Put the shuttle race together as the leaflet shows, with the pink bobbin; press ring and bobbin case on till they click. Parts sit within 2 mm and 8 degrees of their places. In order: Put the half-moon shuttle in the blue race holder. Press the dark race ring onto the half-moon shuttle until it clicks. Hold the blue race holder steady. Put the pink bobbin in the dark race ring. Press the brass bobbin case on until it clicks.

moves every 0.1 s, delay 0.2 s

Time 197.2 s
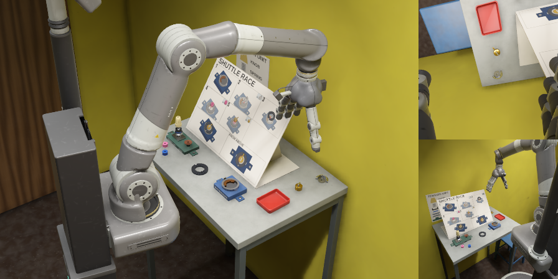C537 R567786643500600500467500594152t500408676i530590678m500590678r470590678e480696601

hold
Ri500503499r500503499
Ri500513494r500513494
Ri500520490r500520490
Ri500528482r500528482
Ri500522485r500522485
Ri500515489r500515489
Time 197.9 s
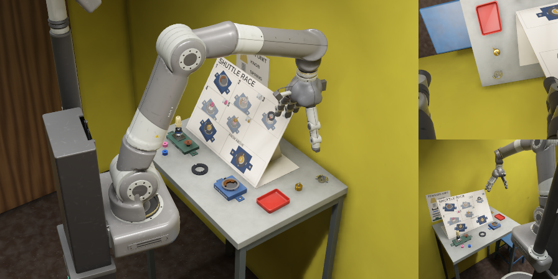C537 R567786643500600500467500594152t500408676i530605672m500590678r470605672e480696601

Ri500508494r500508494
hold
Rt500501500m500499500
R500501497500501500500t500509500m500491500
R500502493500504500500t500512500m500488500
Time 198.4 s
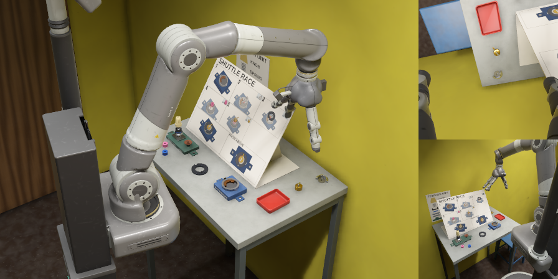C537 R567786643500600500467500594152t500407676i530624658m500590678r470624658e480696601

R500504487500508500500t500511500m500489500
R501507483500513500500t500509499m500490499
R502512482500520500500t500508499m500489499
R502516483500526500500t500507500m500489500
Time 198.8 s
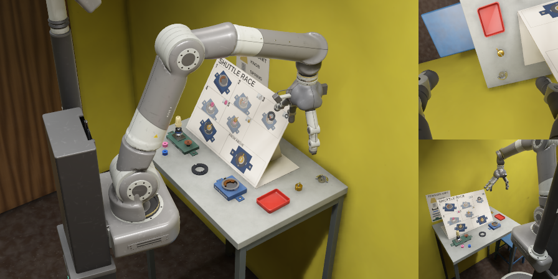C537 R567788639500600500476500597135t500419676i530624658m500578679r470624658e479696600

R502519488501530499500t500507500m500488500
R504520493501532497500t500507500m500488500
R505520498502533497500t500507500m500488500
R505520502503534497500t500508500m500488500
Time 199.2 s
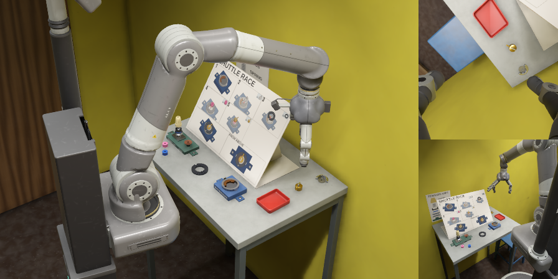C537 R568795633501600501518499598113t500427676i530624658m500564678r470624658e479696599

R506520505503534496500t500508499m500488499
R507519506504533496500t500509500m500488495
R507518508505533496500t500510500m500488489
R508519508505533496500t500510500m500486483
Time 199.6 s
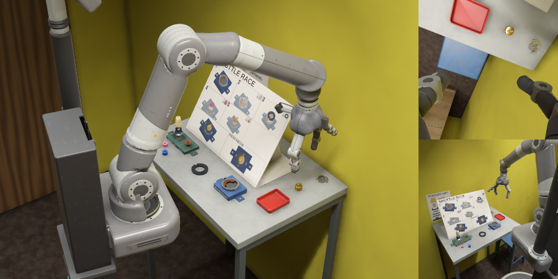C537 R571804634507600502564494576090t500436676i530624658m500549678r470624658e480696601

R509519510506533496500t500510500m500489487
R510518511507534496500t500509499m500490492
R510517511507534496500t500511493m500490498
R510517512508533496500t500512489m500489500
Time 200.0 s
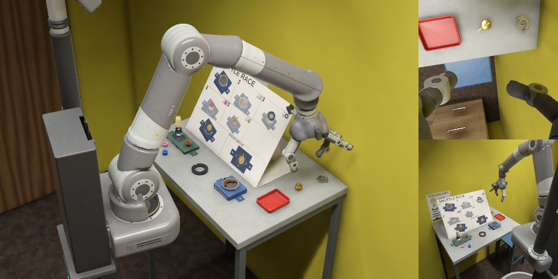C537 R575813638515599505593484533063t500446676i530624658m500533661r470624658e482698604

R511518513509533497500t500512485m500495500
R511518512510533497500t500513487m500495500
R512517513510533497500t500510491
R511517513510532497500t500508496
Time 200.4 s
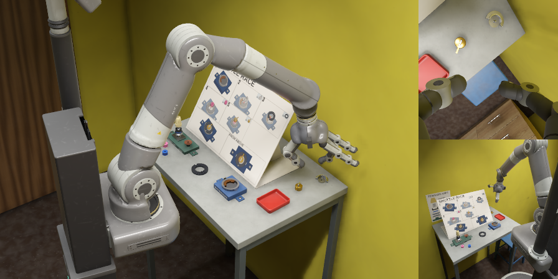C537 R580821643523597507596479481039t500461664i530623658m500523660r470624658e485700610

R512518514511532497500t500506499
R512519515512531498500t500505501
R511518516512530498500t500507501
R510519517512529498500
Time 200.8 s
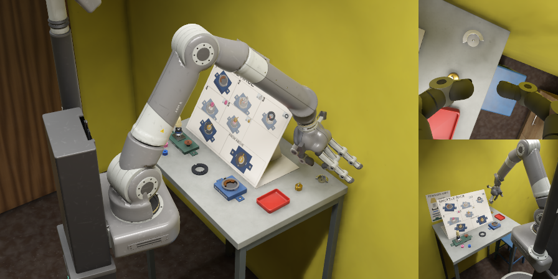C537 R586829649531595509573483434027t500471657i530623658m500521660r470624658e488704617

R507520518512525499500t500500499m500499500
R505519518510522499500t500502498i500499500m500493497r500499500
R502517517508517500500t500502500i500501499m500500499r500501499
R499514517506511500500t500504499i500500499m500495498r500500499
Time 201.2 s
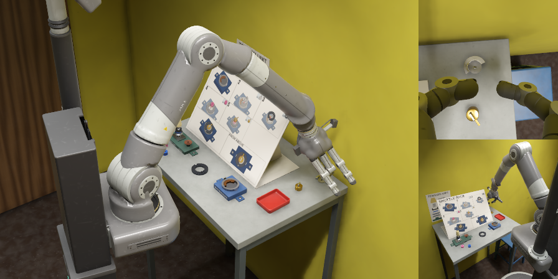C537 R590838657537592512539496408022t500475658i530623658m500520660r470623658e492709626

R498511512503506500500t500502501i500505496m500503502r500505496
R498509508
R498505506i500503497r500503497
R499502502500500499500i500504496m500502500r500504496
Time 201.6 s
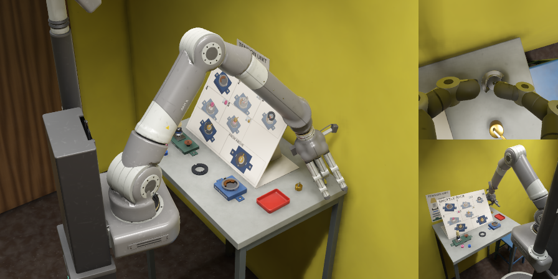C537 R590843663538592513524503403016t500478657i530621661m500518659r470621661e493714633

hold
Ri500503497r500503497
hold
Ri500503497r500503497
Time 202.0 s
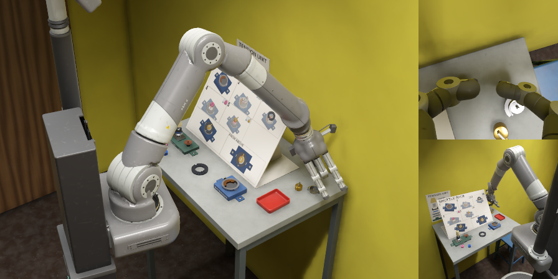C537 R590844664539591513524503403019t500478658i530621660m500520660r470621660e493715634

R499496497500501501500i500503497r500503497
R497492493500502502500
R493491485498503508500i500503497r500503497
R488492475495506517500i500503497r500503497
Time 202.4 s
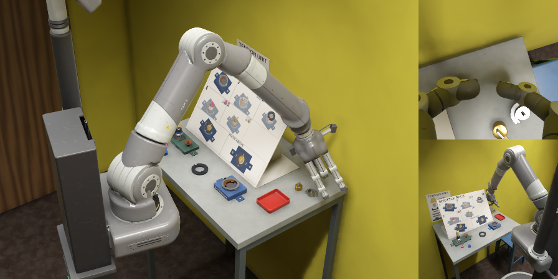C537 R590843663538592512523503403019t500478658i530619662m500520660r470619662e493714634

R487496470494508522500i500503497r500503497
R487501471494508522500i500503497r500503497
R490506477495506518500
R494509486497503512500
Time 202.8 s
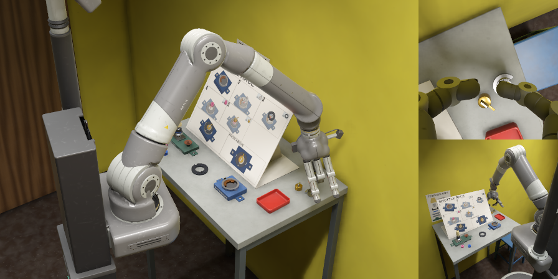C537 R584841652515599504513502401019t500478658i530617664m500520660r470617664e494714633

R497507493499501507500
hold
R499500500
Ri500506495
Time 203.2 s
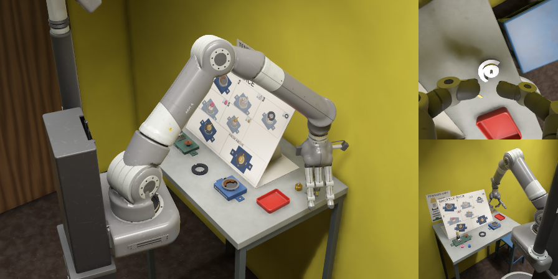C537 R581844647500600501508501400019t500478658i530616665m500520660r470616665e500719633

Rr500506495
R500504500
R500510500499500500500i500505496
R500514500i500505496r500505496
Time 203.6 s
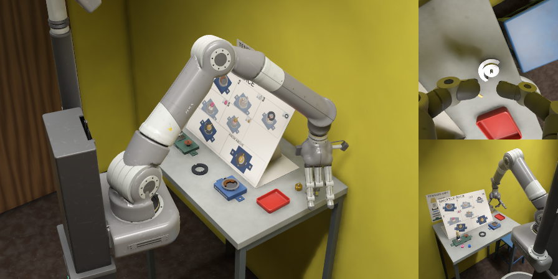C537 R580844647500600501508501400019t500478658i530618663m500520660r470617664e500719633

R500514501i500505496r500505496
R500512500i500504496r500505496
R500510500r500504496
R500507500
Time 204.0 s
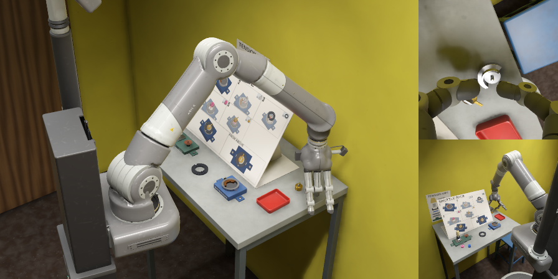C537 R580850647499600500509500400019t500478658i530622659m500520660r470621660e502722634

R500505499t500501500m500499500
Rt500505500m500495500
hold
Rm500495500
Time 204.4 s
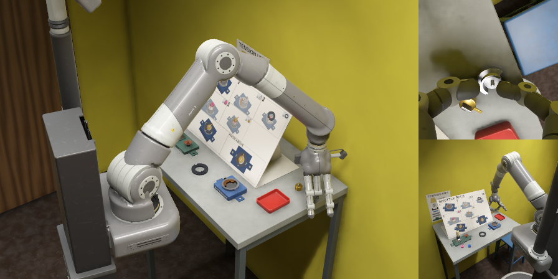C537 R580853647500600500509500400019t500478658i530624657m500520660r470624657e503723635

Rt500504500m500495500
R500500500500499500500t500499499m500498499
Rt500501498i500496503m500495497r500496503
R500497500i500494505r500494505
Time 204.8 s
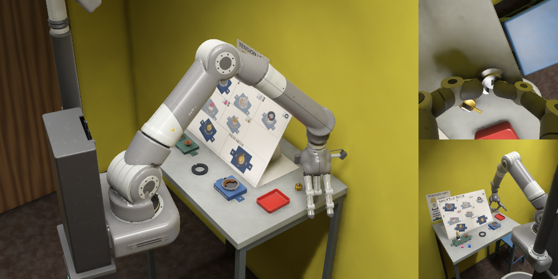C537 R580853647500600500509500400011t500482658i530624657m500516661r470624657e503723635

R500492500t500503499i500493505m500495498r500493505
R498489498500496500500i500494505m500495498r500494505
R495489494500488500500t500504498i500494505m500494497r500494505
R489489489500477500500t500505498i500494504m500493497r500494504
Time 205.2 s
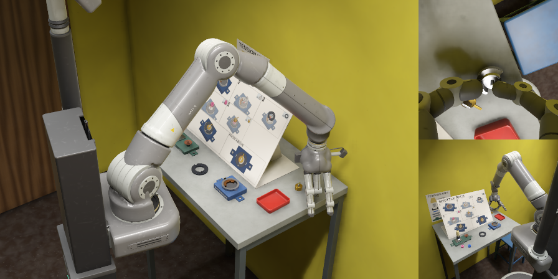C537 R580850647500600500510500401010t500481658i530618662m500515660r470618662e503722635

R482489484500468500500i500492505m500492496r500492505
R477489481500461500500t500506497i500492505r500492505
R475489480500457500500i500493504m500490495r500493504
R474489481500456501500t500507497i500493504r500493504
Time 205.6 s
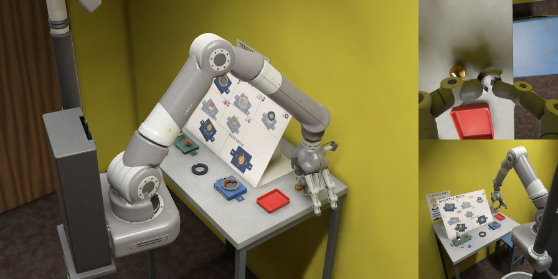C537 R574846641500600500548499412010t500481658i530610667m500515660r470610667e499716628

R474489482500456501500i500493504r500493504
R475489483500455501500
R475488484499455501500i500494503r500494503
R477487485499455500500i500494503r500494503
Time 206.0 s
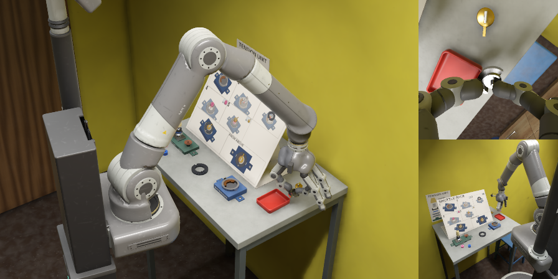C537 R562841634501600500593499463010t500482658i530602672m500515660r470602672e493706616

R478487487500455500500
R479486488500454501500
R480485490499454501500i500498501r500498501
R480485493499455501500
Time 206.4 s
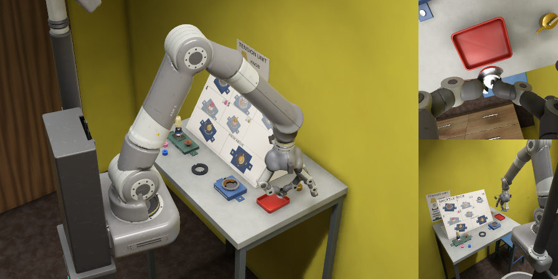C537 R552835627502600500595499532010t500482658i530597675m500515660r470597675e484699606

R481485494499454501500
R483485496499454501500
R483486499499454501500
R483488504499454500500
